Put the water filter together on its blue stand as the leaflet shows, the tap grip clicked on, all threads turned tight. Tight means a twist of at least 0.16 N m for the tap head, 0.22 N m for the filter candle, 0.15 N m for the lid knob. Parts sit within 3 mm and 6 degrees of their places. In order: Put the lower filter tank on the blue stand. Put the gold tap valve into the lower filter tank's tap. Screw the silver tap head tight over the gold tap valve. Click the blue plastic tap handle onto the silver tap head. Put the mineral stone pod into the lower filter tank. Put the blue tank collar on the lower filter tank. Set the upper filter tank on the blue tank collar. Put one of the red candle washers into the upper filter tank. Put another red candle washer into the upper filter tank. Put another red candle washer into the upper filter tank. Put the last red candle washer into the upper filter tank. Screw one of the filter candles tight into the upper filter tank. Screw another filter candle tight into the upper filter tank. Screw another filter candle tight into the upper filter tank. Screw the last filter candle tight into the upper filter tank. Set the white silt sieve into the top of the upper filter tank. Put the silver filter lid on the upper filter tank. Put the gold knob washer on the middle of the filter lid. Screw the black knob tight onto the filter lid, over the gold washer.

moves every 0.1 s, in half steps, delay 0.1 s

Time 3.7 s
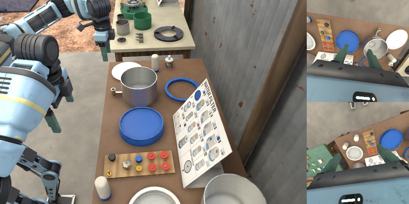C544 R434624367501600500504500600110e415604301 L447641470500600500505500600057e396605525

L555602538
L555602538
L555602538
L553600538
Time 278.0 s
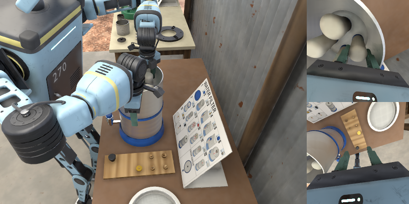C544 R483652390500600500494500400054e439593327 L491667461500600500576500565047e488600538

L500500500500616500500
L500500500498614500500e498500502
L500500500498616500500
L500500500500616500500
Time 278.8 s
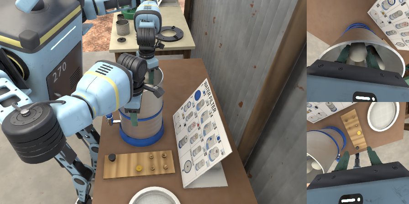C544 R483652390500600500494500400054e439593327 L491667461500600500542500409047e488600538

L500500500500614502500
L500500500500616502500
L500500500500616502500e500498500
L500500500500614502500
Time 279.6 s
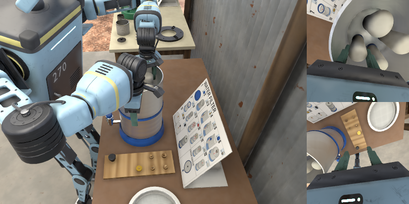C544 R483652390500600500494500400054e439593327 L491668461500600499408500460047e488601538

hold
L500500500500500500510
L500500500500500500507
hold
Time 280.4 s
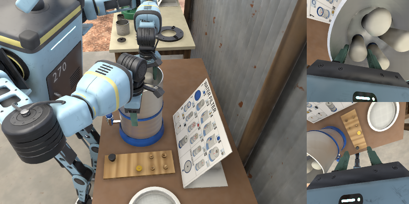C544 R483652390500600500493500400054e439593327 L491668461500600499407500464054e488600538

L500500500500386502500e500500498
L500500500500384502500
L500500500500386500500
L500500500502384500500e502498498
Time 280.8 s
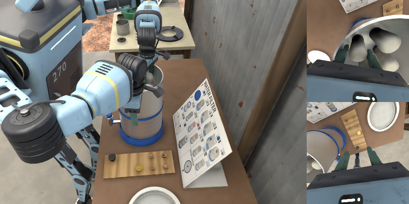C544 R483652390500600500494500400054e438593327 L491667461500600499451499413054e488600538

L500500500500384500500
L500500500500384500500
L500500500500386500500e500496498
L500500500500384500500
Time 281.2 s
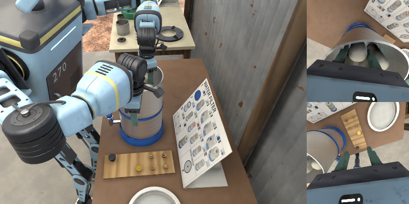C544 R483652390500600500494500400054e439593327 L491668461500600499545499411054e488601538

L500500500500384500500
L500500500500384502500e500498498
L500500500500384500500
L500500500502384500500
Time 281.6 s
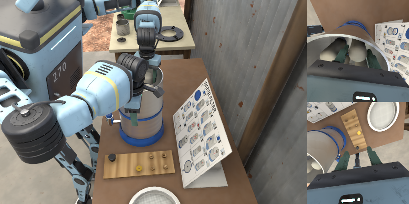C544 R483652390500600500494500400054e439593327 L491668461500600499597500477054e488600538

L500500500500384502500e500500498
L500500500500384500500
L500500500500384500500
L498500500500384500500e500498500
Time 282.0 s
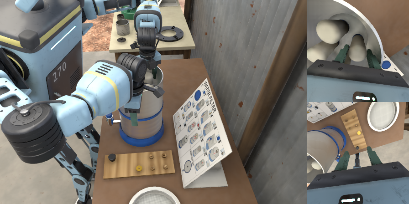C544 R483652390500600500493500400054e438593327 L491667461500600499580500560054e488600538

L500500500500384500500
L500500500500384500500
L500500500500384500500e500498500
L500500500500384500500
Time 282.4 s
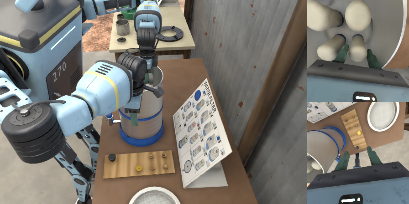C544 R483652390500600500494500400054e438593327 L491668461500600499516501599054e488600538

L500500500500384500500
L500500500500384500500e500498500
L500500500500384500500
L500500500500400500500
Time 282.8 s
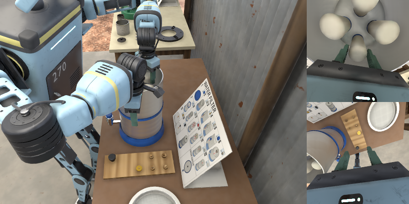C544 R483652390500600500494500400054e439593327 L491668461500600499427500568054e488600538

L500500500500442500500
L500500500500480500460
L500500500500498500460
L500500500500502500460
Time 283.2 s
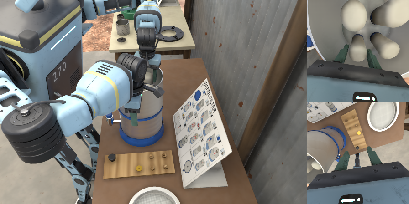C544 R483652390500600500494500400054e438593327 L491668461500600500403500526050e488600538

L500500500500502500490
L500500500500516500490e500492500
L500500500500558500490
L500500500500598500500
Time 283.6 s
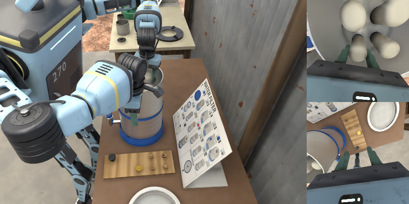C544 R483652390500600500494500400054e439593327 L491668461500600500405500531047e488600538

L500500500500614500500e500500500
L500500500500614500500
L500500500500614500500
L500500500500616500500e500498500
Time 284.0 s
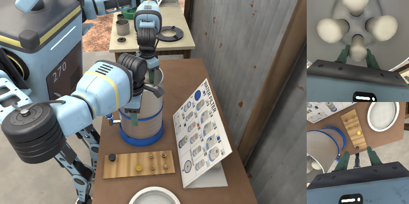C544 R483652390500600500494500400054e439593327 L491668461500600500455500589047e488600538

L500500500500616500500
L500500500500616500500
L500500500500618500500e500498500
L500500500500616500500
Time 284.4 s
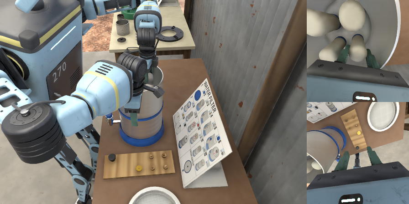C544 R483652390500600500494500400054e439593327 L491668461500600500540500592047e488600538

L500500500500616500500
L500500500500616500500e500498500
L500500500500616500500
L500500500500616500500
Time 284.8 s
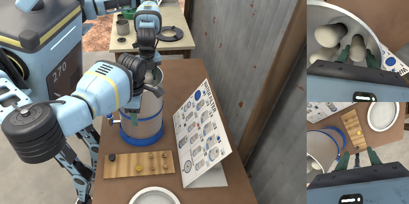C544 R483652390500600500494500400054e439593327 L491668461500600499596500528047e488600538

L500500502500616500500e500498500
L500500502500616500500
L500500500500616500500
L500500500500616500500e500498500
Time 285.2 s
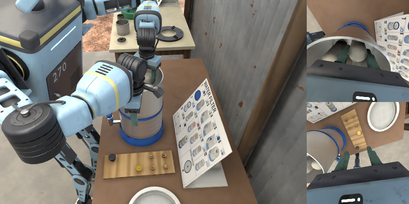C544 R483652390500600500494500400054e439593327 L491668461500600499583499444047e488600538

L500500500500616500500
L500500500500616500500
L500500500500618500500e500498500
L500500500500616500500
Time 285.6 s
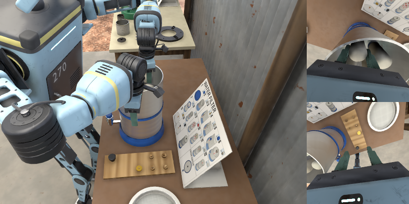C544 R483652390500600500494500400054e439593327 L491668461500600499511499401047e488600538

L500500500500616500500
L500500500500616500500e500498500
L500500500500616500500
L500500500500602500500
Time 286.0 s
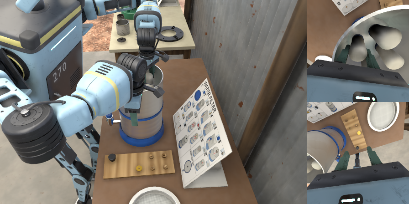C544 R483652390500600500493500400054e439593327 L491668461500600499430499428047e488600538

L500500500500558500500
hold
hold
L500500500500500500510
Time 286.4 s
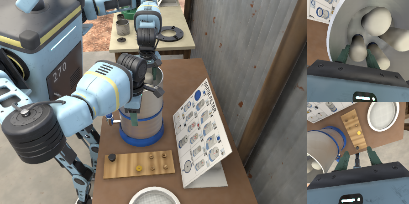C544 R483652390500600500494500400054e439593327 L491668461500600499405500468047e488601538

L500500500500500500507
hold
hold
L500500500500498500500
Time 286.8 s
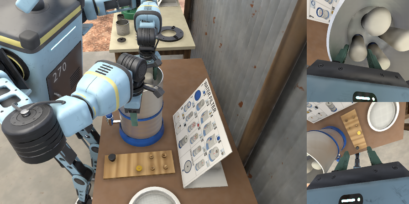C544 R483652390500600500494500400054e439593327 L491668461500600499405500468054e488601538

L500500500500466500500
L500500500500420500500e500494500
L500500500500392500500
L500498500500386500500
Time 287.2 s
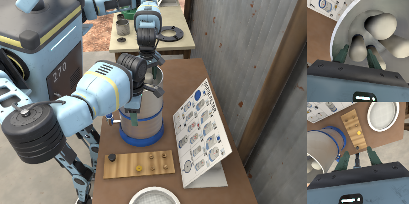C544 R483652390500600500494500400054e439593327 L491668461500600499418499443054e488600538

L500500500500386500500e500498500
L500500500500386500500
L500500500500386500500
L500500500500386500500e500498498
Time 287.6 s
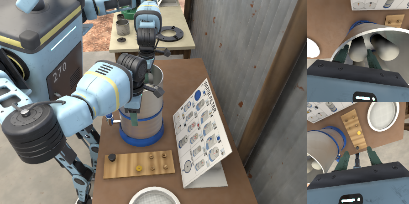C544 R483652390500600500494500400054e439593327 L491668461500600499490499401054e488600538

L500500500500386500500
L500500500500386500500
L500500500500386502500e500498498
L500500500500386502500
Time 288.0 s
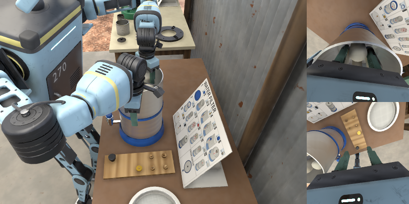C544 R483652390500600500493500400054e439593327 L491668461500600499561499420054e488601538

L500500500500420500500
L500500500502466500460
L500500500500494500460
L500500500500500500460
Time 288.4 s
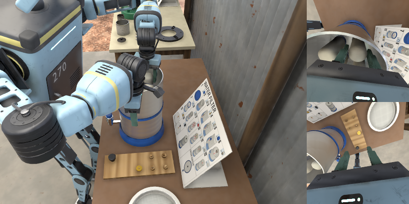C544 R483652390500600500493500400054e439593327 L491668461500600499597500476054e488600538

L500500500500500500490
L500500500500502500490
L500500500500530500490
L500500500500568500500
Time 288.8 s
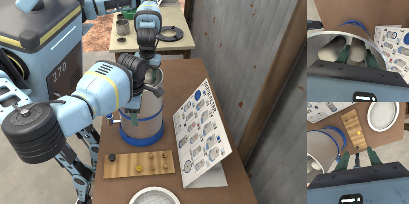C544 R483652390500600500494500400054e439593327 L491668461500600500597500474047e488600538

L500500500500590500500e500496500
L500500500500594500500
L500500500500596500500
L500500500500596500500e500498500
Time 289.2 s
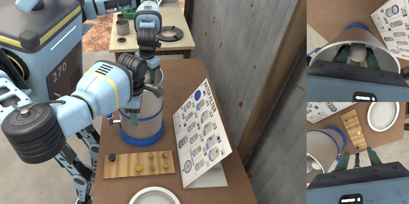C544 R483652390500600500494500400054e439593327 L491668461500600500560500420047e488600538

L500500500500596500500
L500500500500596500500
L500504500500594500500e500500500
L500510500500594500500
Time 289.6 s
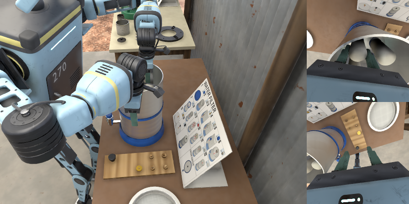C544 R483652390500600500494500400054e439593327 L491668461500600500492500400047e488600538

L500512500500584500500
L500512500500570500500
L500512500500554500500
L500512500500542500500e500500500
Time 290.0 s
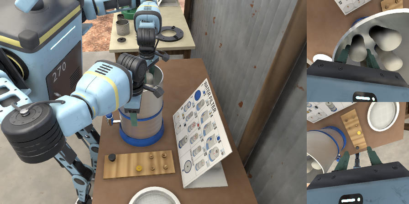C544 R483652390500600500493500400054e439593327 L491668461500600500438500421047e488601538

L500512500500526500500
hold
hold
hold
L500506500
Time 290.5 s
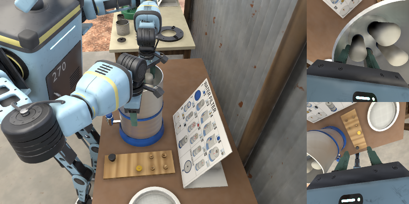C544 R483653390500600500494500400054e439593327 L491668461500600500428500431047e488600538

L500502500500500500500
L500500500
L500500500500500500510
L500500500500500500508
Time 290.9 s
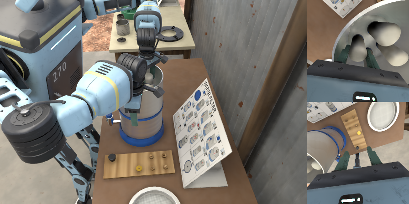C544 R483652390500600500494500400054e439593327 L491668461500600500428500431047e488600538

hold
hold
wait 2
R499518480 L500476500
R497538456 L500448500
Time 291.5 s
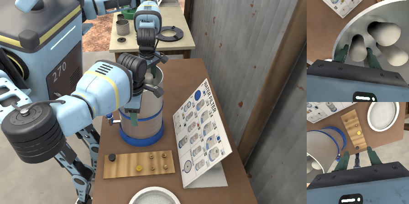C544 R483652390500600500494500400054e438593327 L491668461500600499428500431055e488600538

R493558432 L500416500500498500500
R492570416 L499402508500494502500
R492578408 L502420534500478502500e478460536
R491582406 L506452562500460500500e468474558
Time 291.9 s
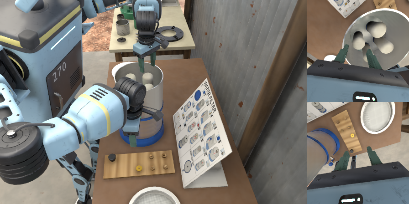C544 R482666374500600500494500400054e431599319 L491649462500600499431499428055e486593540

R492582408 L510478580500448500500e461494571
R493580406 L510492584500444500500e457506571
R493580404 L510502584500444500500e453508569
R491582406 L510508582502446502500
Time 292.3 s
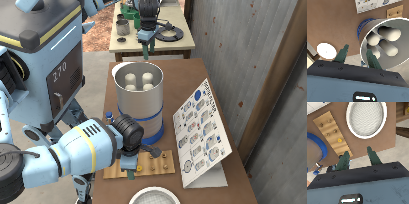C544 R480684353500600500494500400054e420608312 L493645480500600499463499407055e478590554

R491582406 L509524578502448502500
R493580404e475524492 L507544574502450500500
R493580404e482522495 L507558566500456500500
R493580406500500498500e488526499 L506562556500464500500
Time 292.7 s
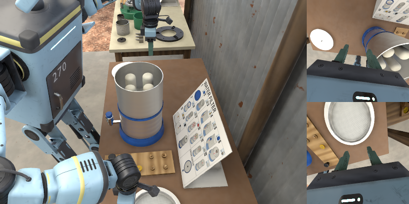C544 R478702332499600500494500400054e413614309 L495651496500600500502500400055e468595567

R492578412 L505552542502472500500
R494570418 L504536528502480500500
R495554436 L503518514
R497538456 L500508504500498500500
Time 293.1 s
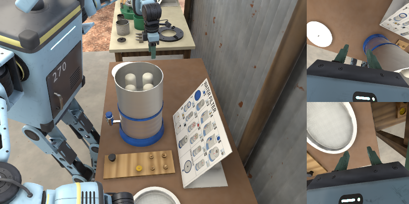C544 R476718313500600500494500400054e412621309 L496661504500600500521500402055e461600573

R498518476
L500500500
hold
hold
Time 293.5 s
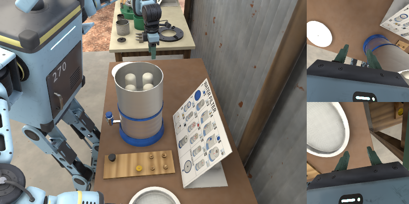C544 R476721309500600500494500400054e412624310 L496662505500600500521500402055e461600574

B500500501
B496499510
B490498526
B485496544
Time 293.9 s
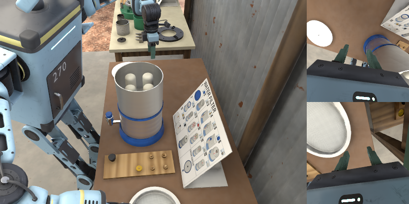C544 R478722311500600500496500400054e413623311 L495662507500600500523500403055e459600574

B481495556
B478494562
R500502500 B479494561
B482495552
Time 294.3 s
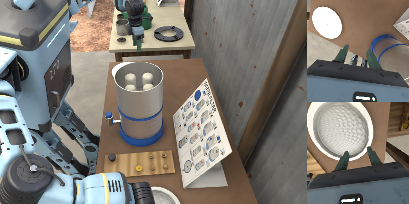C544 R491721327500600500513500401054e426623316 L474662523500600500539500408055e430600583

B487497537
B493498520
hold
hold
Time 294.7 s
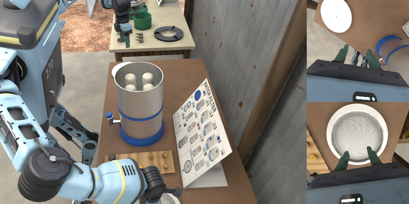C544 R497721338500600500522500403054e436624321 L461662531500600500548500412055e407600587

hold
hold
hold
hold
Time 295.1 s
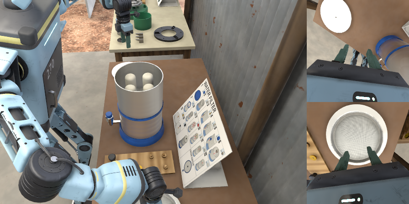C544 R497721337500600500522500402054e436624321 L461662531500600500547500412055e408600587

hold
R491500517500492500490
R478500534500482500500
R467500550500472500500
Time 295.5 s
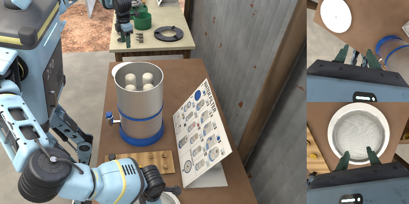C544 R496722340500600500526500404045e435623320 L461662531500600500548500412055e408600587

R462502561500468500500
R462504561500468500500
R466506555500470500500
R473512542500476500500
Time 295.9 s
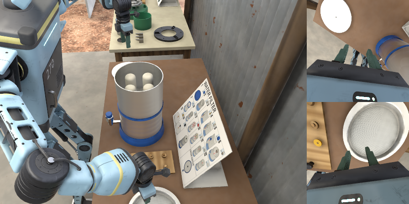C544 R489722351500600500545500411044e434623319 L461662531500600500548500412055e408600587

R480520531500484500500
R487522521502490500500
R493520513502494500500
R496512504
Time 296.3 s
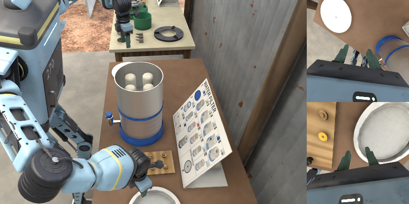C544 R484726358500600500558500418044e435625321 L461662531500600500548500412055e408600587

hold
hold
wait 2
R500514500
R500530502498500500500
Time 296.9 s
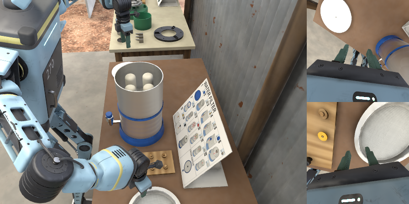C544 R484727359500600500558500419044e436625321 L461662531500600500548500412055e408600587

R500538502
R500538500e513516517
R500530500
R500520500
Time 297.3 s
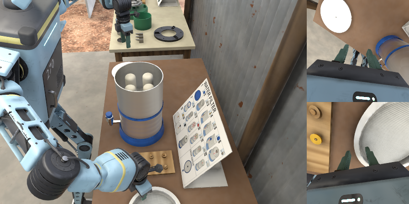C544 R484735359500600499558499419044e438629324 L461662531500600500548500412055e408600587

R500512500
R500504500
hold
R500498500500500500460
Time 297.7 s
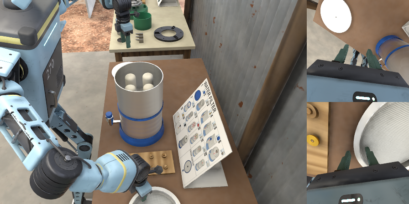C544 R484737359500600499558499419044e438631326 L461662531500600500548500412055e408600587

R500500500500500500460
R500500500500500500460
hold
hold
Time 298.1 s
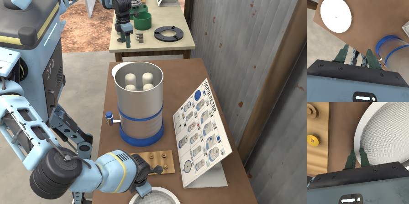C544 R484737359500600499558499419015e438631326 L461662531500600500548500412055e408600587

hold
hold
hold
R500474502
R500446504
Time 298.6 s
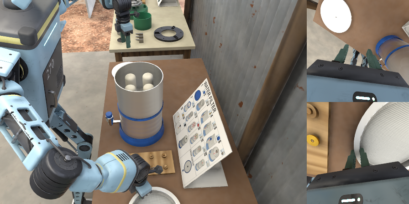C544 R484737359500600499558499419014e438631326 L461662531500600500548500412055e408600587

R499416514500496500500
R492400531500494500500
R491390547500492500500
R488394557500490500500e504454494
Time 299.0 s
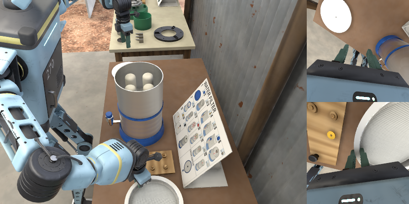C544 R483721362501600500560499420014e436622320 L461662531500600500548500412055e408600587

R488394561500490500500e510454499
R488396561500490500500
R486396561498490502500
R488392563500490502500
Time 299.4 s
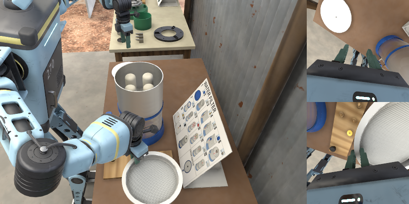C544 R480695377501600500566499425014e437613319 L461662531500600500548500412055e408601587

R488396561500490500500
R488396561500490500500e524454522
R488396561500490500500e528450530
R488396561500490500500e526450530
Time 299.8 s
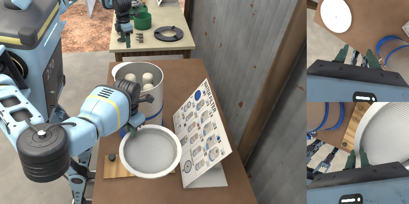C544 R478671391501600500572500430014e441604323 L461662531500600500548500412055e408601587

R486398561500488500500e529454538
R486398563500488500500e529450544
R485414575500488500500e536452558
R482430589500486500500e541456571
